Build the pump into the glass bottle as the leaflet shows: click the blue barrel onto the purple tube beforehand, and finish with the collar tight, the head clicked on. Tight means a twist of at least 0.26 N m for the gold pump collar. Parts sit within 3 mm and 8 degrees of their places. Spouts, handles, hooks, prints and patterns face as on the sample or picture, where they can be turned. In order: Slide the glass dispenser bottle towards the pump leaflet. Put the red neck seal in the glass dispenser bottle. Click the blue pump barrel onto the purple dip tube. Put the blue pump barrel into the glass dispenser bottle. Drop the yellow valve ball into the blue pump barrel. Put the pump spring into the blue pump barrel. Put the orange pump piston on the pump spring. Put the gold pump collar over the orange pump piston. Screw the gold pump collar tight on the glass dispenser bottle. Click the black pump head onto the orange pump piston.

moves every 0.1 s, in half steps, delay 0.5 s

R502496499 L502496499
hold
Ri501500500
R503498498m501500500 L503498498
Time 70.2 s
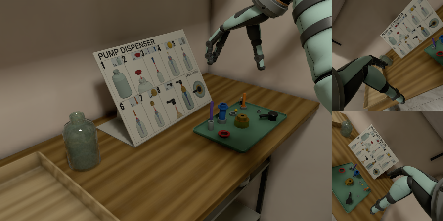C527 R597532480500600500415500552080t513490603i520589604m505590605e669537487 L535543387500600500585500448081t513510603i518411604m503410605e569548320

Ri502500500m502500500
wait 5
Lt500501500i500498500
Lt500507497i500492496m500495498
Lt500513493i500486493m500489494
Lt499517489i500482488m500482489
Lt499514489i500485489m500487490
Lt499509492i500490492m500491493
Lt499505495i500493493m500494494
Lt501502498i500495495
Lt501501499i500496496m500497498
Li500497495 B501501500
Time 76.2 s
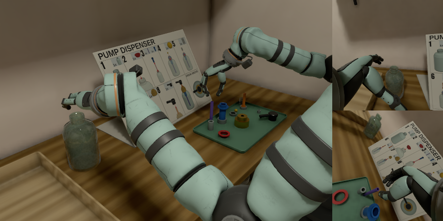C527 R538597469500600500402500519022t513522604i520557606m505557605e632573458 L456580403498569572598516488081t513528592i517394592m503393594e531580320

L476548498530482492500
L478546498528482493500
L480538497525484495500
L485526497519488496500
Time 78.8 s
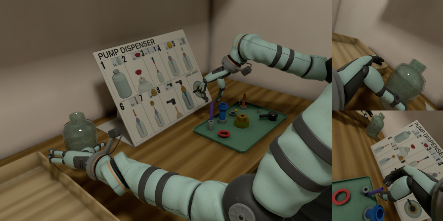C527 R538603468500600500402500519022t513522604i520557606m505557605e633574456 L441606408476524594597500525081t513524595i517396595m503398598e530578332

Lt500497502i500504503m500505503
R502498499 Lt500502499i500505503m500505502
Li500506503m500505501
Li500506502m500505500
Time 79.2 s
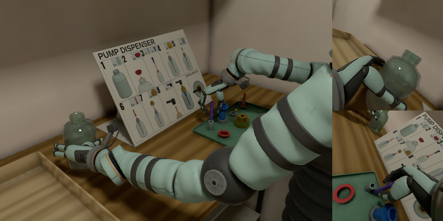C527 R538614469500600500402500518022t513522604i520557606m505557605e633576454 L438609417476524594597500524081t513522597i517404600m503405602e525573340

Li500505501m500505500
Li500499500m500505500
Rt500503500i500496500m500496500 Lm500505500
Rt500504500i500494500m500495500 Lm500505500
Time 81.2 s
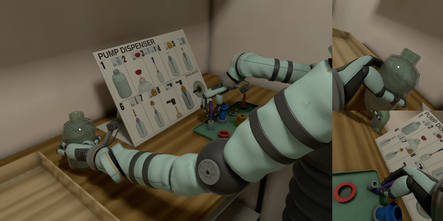C527 R538615469500600500402500519004t513530604i520547605m505546605e633576453 L438609418476525594597500525081t514517599i518416606m504417606e524572341

Rt501503499 Lt497491503e482488489
Rt501502499i500498499m500499500 L503496498e480486488
Rm500501500 Le477484488
Rt501502500 L503496498501500502500e474480490
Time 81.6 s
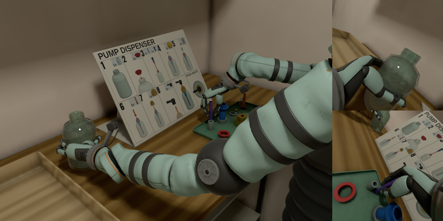C527 R538615469500600500402500519004t513530604i520547606m505546605e633576453 L438609418476525594597500525081t514516599i518416606m504417606e523572340

R501494497t501503499i499497499m500500499 L503492498e477484488
R501486497t501504499m500498499 L506482499500500500500e492498482
R502474499 L523474501e511516471
R502460499t501505499i499496499 L558476505e526528460
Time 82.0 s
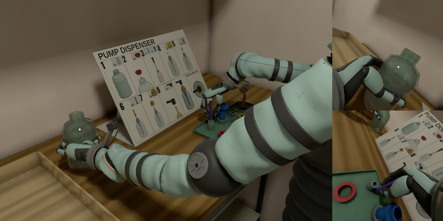C527 R538615469500600500402500519004t513530604i520547605m505546605e633576453 L438609418476524594597500525081t513517599i518417606m504417606e520570337

R503454498t502506499 L587484509t503491504
R506462499 L603488511t505491504
R504478495t501505499 L608488513
R499490487t501503499i499497499m500499500 L607490516t506491503i500510501
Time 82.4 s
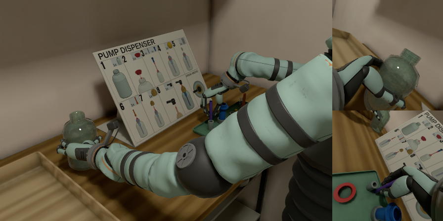C527 R538613468500600500402500518004t513530604i520547605m505546604e633576454 L439607418476525594597499525081t510517599i518417606m503417606e517569332

R499496478 L607492516
R500496475 L606494514
R499496478t501502499i500498499m499500500e494510485 L607494516i499511502m501509500
R499498487 L607492516
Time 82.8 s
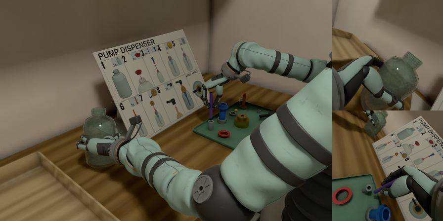C527 R538605468500600500402500519003t513531605i520547606m505546605e633575456 L458606420476525594597500525081t509517599i518417606m503417605e525576323

Rm500501500 L606494514
Rm501500499 L602494514
Rt501504499i499497499m501499499 L589498512
Rt501505499i499496499 L561508507e522506506
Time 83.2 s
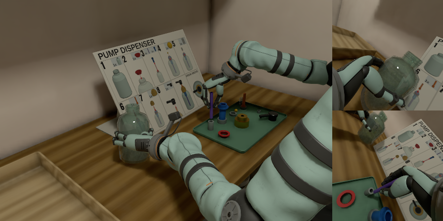C527 R537605464500600500402500519004t513530605i520547606m505546605e632575454 L478605423476525594597500525081t512515600i518417606m503417605e533581320

Rt501507498m500498499 L533514502e504500507
Rt501507498i499495498m499497499 L512514500t502495502i500513502m501510501e501500506
Rt501506498 L503510498e498500505
Ri499496499m500498500 L501502497
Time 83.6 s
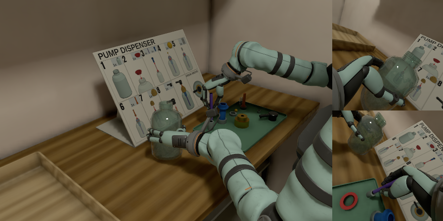C527 R537605463500600500402500519004t513530604i520547605m505547604e632576453 L504605427476524594597500525081t512514600i517417606m503417605e549587320

Rt501505499m500499500 Lt499494503i500512502m500508500
hold
R502496499t501504499
Rt501503499i499497499m500499500
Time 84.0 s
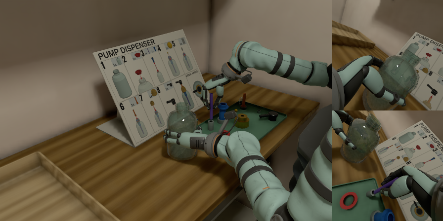C527 R537605463500600500402500519003t513531604i520547605m506546604e632576453 L510608428476524594597500525081t514515600i517417606m503417606e550587321

R503498498499500503500
R504500500499500507500t501502499m501500500
R504500500500500509500i500498499
R506500499499500510500t501502500m500501500
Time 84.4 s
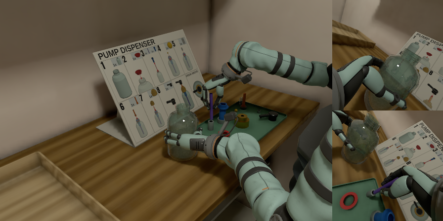C527 R537605463500600500402500519003t513530604i520547606m505546605e632576453 L510609428476524594597500525081t513518599i518418606m504418606e550587321

R506502499
R502502499t501505499i499497499m499499499
Rt501504499
Rt501503499i499498499m500499500
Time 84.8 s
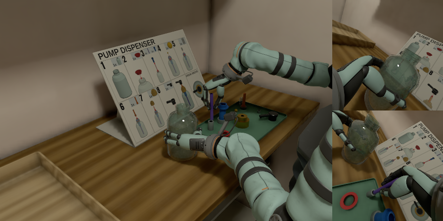C527 R538605463497600500402497518004t513530604i520547606m505546605e633577452 L510609428476524594597500525081t513517600i518418606m504418606e550587321

Rt500502499
hold
hold
R501496497501500497500t501504499i500497499
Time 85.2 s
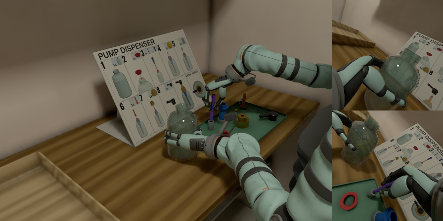C527 R538606463493600499402493519004t513530605i520547605m505546605e635578452 L510609428476524594597500525081t513516601i518417606m504418606e550587321

R499496498502500495500t501505499m500499499
R499498498t501506498i499496499
R499500498501500497500t501505499
R501500497
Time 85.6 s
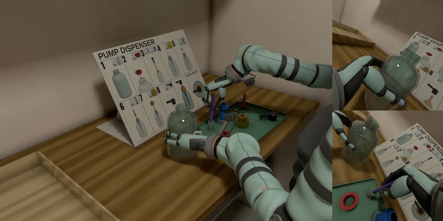C527 R538606463493600499402493519004t513530604i520547605m505546605e635578452 L510609428476524594597500525081t513516601i518417606m504418606e550587321

hold
Rt501504499
Ri500497499
hold
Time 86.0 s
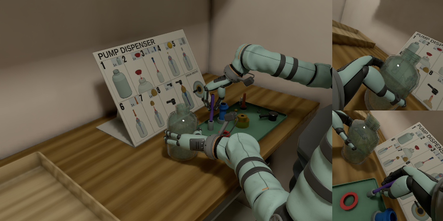C527 R538606463496600500402496519003t513530604i520547605m505546605e634577452 L510609428476524594597500525081t513516601i518417606m504418606e550587321

Rt501503499
Rt501502499i499498499m500500501
R500496500497500499500
hold
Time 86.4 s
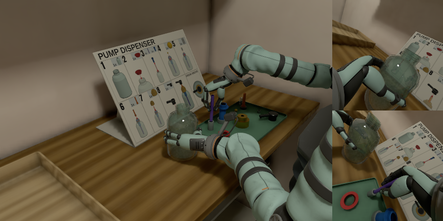C527 R538607463496600500402496518004t513530604i520547605m505546604e634577452 L510609428476524594597500525081t513516601i518417606m504418606e550587321

R502498499498500501500t501504499i499497499m500499499
R502498499498500501500
Rt501505499m500499499
Ri500496499m500498499
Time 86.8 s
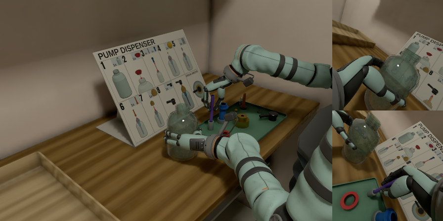C527 R538607463496600500402496519004t513530604i520547605m505546605e634577452 L510609428476524594597500525081t513516601i518417606m504418606e550587321

Rt501506499
hold
R501498497t500504499i499497499m500499499
hold
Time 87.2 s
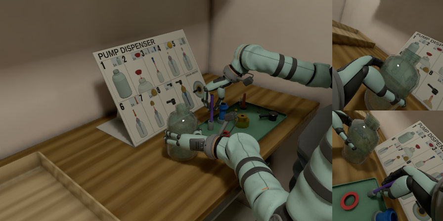C527 R538607463496600498402497519004t513530604i520547605m505546605e634577452 L510609428476524594597500525081t513516601i518417606m504418606e550587321

R502500499t500503499m500499500
Rt501502499i499498499
R502502499m499500500 Lt499494501i500513502m500508500
R500504500
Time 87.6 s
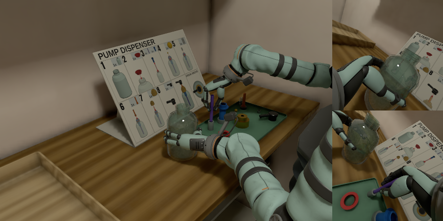C527 R538607463496600498402497519003t513530605i521547605m505546605e634577452 L510609428476524594597500525081t513516601i518417606m504418606e550587321

R501504497t500502500
Rt501504499i500497499m500499499
Rt501506498i499496499
Rt501505498i499497499m501499500
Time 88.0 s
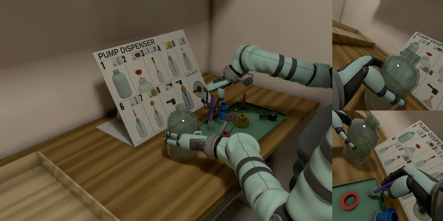C527 R538607463496600498402497519004t513530605i520547605m505546605e634577452 L510609428476524594597500525081t513516601i518417606m504418606e550587321

R500498500
Rt501505499i499496499
R502500499t500504499i500497499
R501510497t500501500i500499500
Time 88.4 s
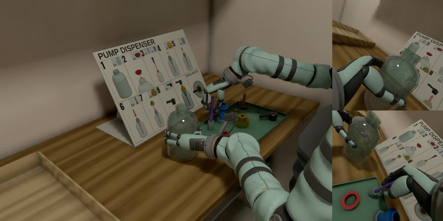C527 R538608463496600498402497519004t513530605i520547605m505546604e634577452 L510609428476524594597500525081t513516599i518417606m504418606e550587321

R501522497t500499500i500501500m500501500
R502524499t500499500i500502500m500502500
R502518499t500498500i500502500m500503500
R502510499t500497500i500503500m500503500
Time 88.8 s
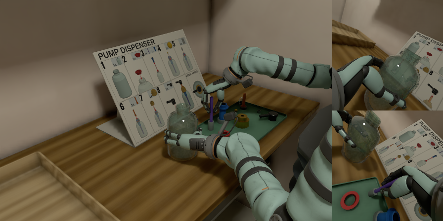C527 R538609463496600498402497519004t513530604i520547606m506546605e634577452 L510609428476524594597500525081t513517599i518418606m504418606e550587321

R502504499t500494500i499507500m500507500
Rt500489500i500512500m500512500
R501496497t500484500i500516500m500516501
R501486497t500483500i500516500m500517501
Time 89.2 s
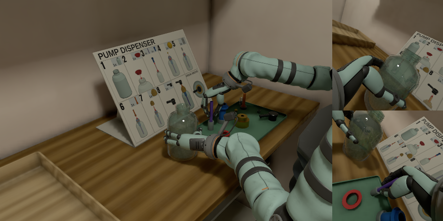C527 R538614463496600498402497519006t513529604i520549606m506547605e634578451 L510609428476524594597500525081t513517599i518418606m504418606e550587321

R502472499t500489500m500512500
R500450500t500494500
R501430497
R505416493
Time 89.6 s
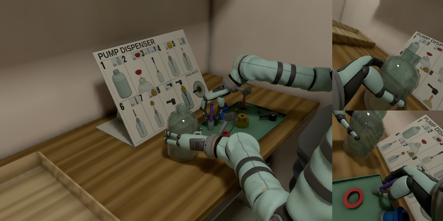C527 R538615463496600498402497519023t513522604i520557606m506556605e634578450 L510609428476524594597500525081t513517599i518418606m504418606e550587321

R512416484
R526456465503500496500
R538508449503500494500
R535550453502500495500
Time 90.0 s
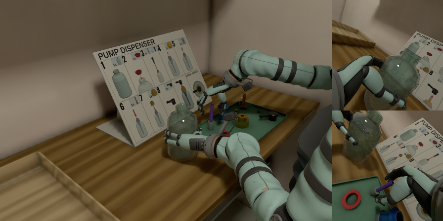C527 R538607463496600498402497519050t513508605i520570606m506570605e634577453 L510609428476524594597500525081t513517599i518418606m504418606e550587321

R524576466
R514580481501500497500
R507572492
R503552496
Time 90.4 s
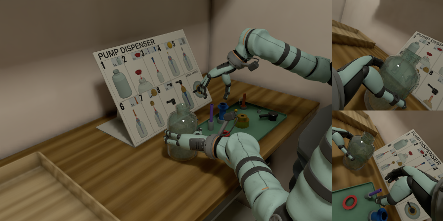C527 R541595459497600499402497519051t513508605i520571606m506571605e634576454 L510609428476524594597500525081t513517599i518418606m504418606e550587321

R503530498
R502512499
hold
hold
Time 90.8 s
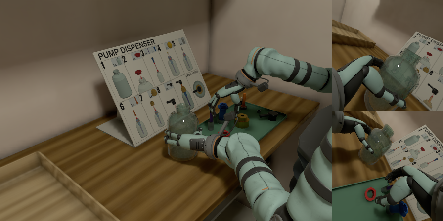C527 R546609452500600500402500519051t513508605i520571606m506571605e641580448 L510609428476524594597500525081t513517599i518418606m504418606e550587321

hold
hold
R501502497
R501510497
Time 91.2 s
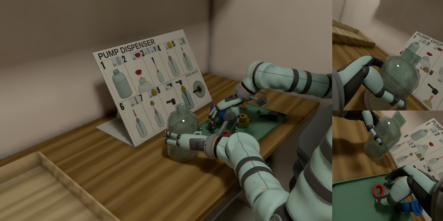C527 R547618452500600500402500519051t513508605i520571606m506571605e642581446 L510609428476524594597499525081t513517599i518418606m504418606e550587321

R500518500
R500522500
R502518499
R502514499
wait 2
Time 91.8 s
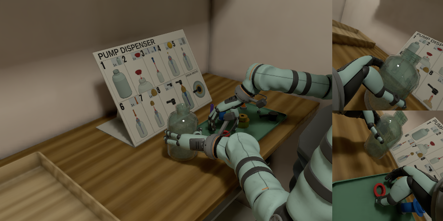C527 R547621452500600500402500519051t513508605i520571606m506571605e642582445 L510609428476524594597500525081t513517599i518418606m504418606e550587321

hold
Rt500506500i500496500m500495500
Ri500490500
Rt500506500i500494500m500495500
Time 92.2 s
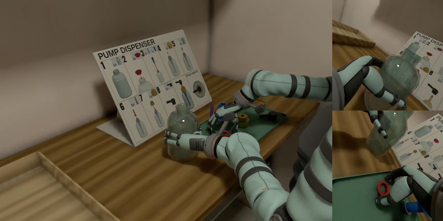C527 R547624452500600500402500519051t513508605i520571606m506571605e643582445 L510609428476524594597500525081t513517599i518418606m504418606e550587321

Rt500505500i500495500m500495500
Rt500504500i500497500m500495500
Rt500501500i500499500m500498500
Rt500503499i500496499
Rt500505499m500500499
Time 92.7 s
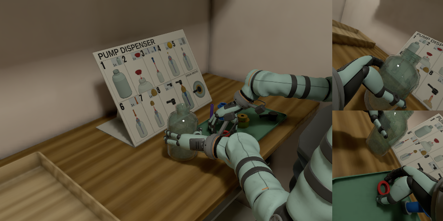C527 R547624452500600500402500519040t513513605i520564606m506566605e643582445 L510609428476524594597500525081t513517599i518418606m504418606e550587321

Rt500506499i500495499m500498499
Rm500498500
hold
Rt501505500
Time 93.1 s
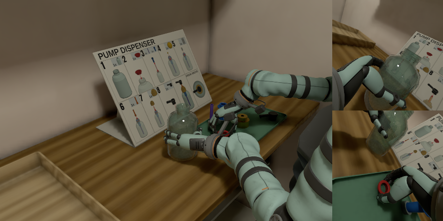C527 R547624452500600500402500519036t513514605i520563606m506563605e643582445 L510609428476524594597500525081t513517599i518418606m504418606e550587321

hold
R501490497m500498500
R501478497
R499456498t501505499i499495500
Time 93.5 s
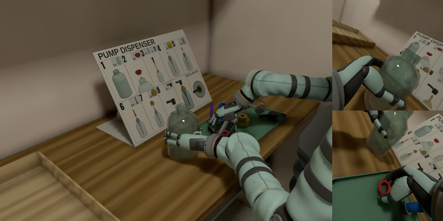C527 R547624452500600500402500519033t512516604i520561605m506562605e643582445 L510609428476524594597500525081t513517599i518418606m504418606e550587321

R499428498i499496500
R492410493t501503500
R478404485
R461406476t501502500i500497500m500501500
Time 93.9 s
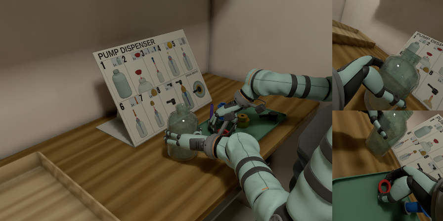C527 R547623452500600500402500519031t513517605i520561605m506561605e643582445 L510609428476524594597500525081t513517599i518418606m504418606e550587321

R446416464
R432428456t501502499
R425440452e408470496
R422444450i500498499e412450519
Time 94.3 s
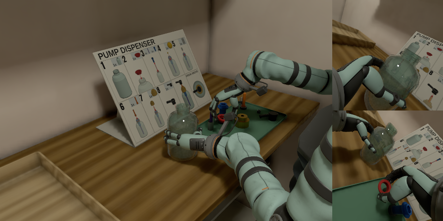C527 R544604450500600500402500519031t513516605i520560606m506560605e637580448 L510609428476524594597500525081t513517599i518418606m504418606e550587321

R424446451t500502500e413440525 L502498499
R431456454t500503500e424438520
R440474462t501507500i499497500m500499500e439442518
R459494475m500498499e462458514
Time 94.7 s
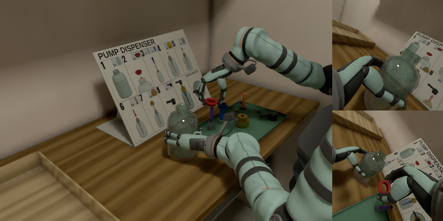C527 R529588441501600500402501519033t513515604i520560606m506561605e618575447 L510609428476524594597499525081t513517599i518418606m504418606e550587321

R482514487t501507499i499496499
R496516497t500504499m500499500
Rt500503499
Ri500497500m500500501
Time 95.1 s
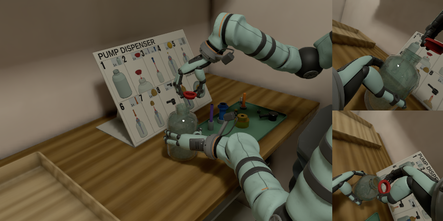C527 R513580432501600501402501519032t513516604i520560605m506561605e601562452 L510609428476524594597499525081t513517599i518418606m504418606e550587321

R502498499t501502500
hold
R502498499499498498500m500501500
R504500500499498494500e495488507
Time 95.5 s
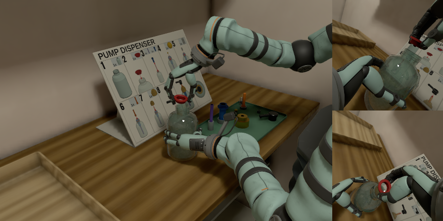C527 R511582430501600500402501519031t513517604i520560605m506560605e599560452 L510609428476524594597499525081t513517599i519418606m504418606e550587321

R504506500499500489500e490476515
R504510503496502484500t500502500
R504508503496500484500
R504506500497500490500
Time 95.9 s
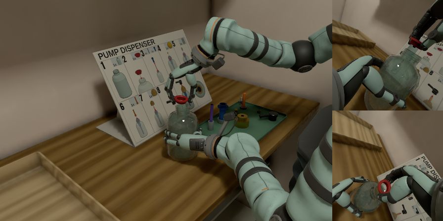C527 R511583430501600500402501518032t513516605i520560606m506560605e599560452 L510609428476524594597499525081t513517599i519418606m504418606e550587321

R502506499499500494500
R502506499i500499500
R504504500i500499500
R504504500
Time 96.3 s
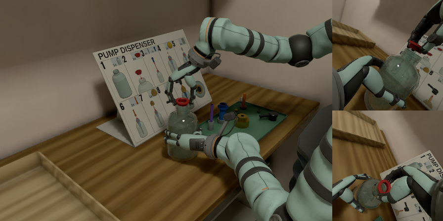C527 R511585430510599498402510519032t513515605i520560606m506561605e597557454 L510609428476524594597500525081t513517599i519418606m504418606e550587321

hold
hold
Rt500502500
Rt500501500i500499500
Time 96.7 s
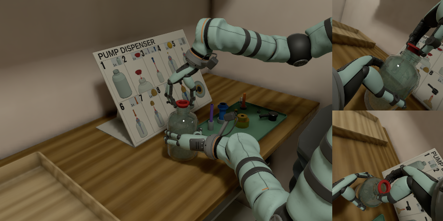C527 R511586430514599497403514518033t513515605i520560606m506561605e596556453 L510609428476524594597500525081t513518599i519418606m504418606e550587321

Rt500499500i500501500m500501500
Rt500498500i500502500m500502500
Rt500498500i500503500m500503500
Rt500497500i500503500m500503500
R503502501t500495500i500508500m500506500
Rt500497500i500509500
Ri500508500m500503500
